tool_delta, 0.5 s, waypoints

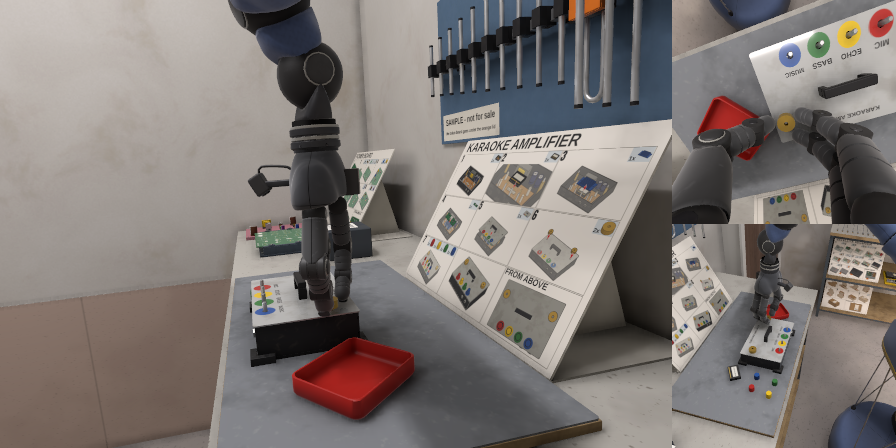R -23 166 507, 0 100 0, 16 0 99, 23, tips 0 -23 176, 15 23 178, -15 22 178. Base. Camera 252, -1 16 99, 100 7 0

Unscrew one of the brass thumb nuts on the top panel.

R502500500500500570492t500501500i500491500m500498500 B500500500
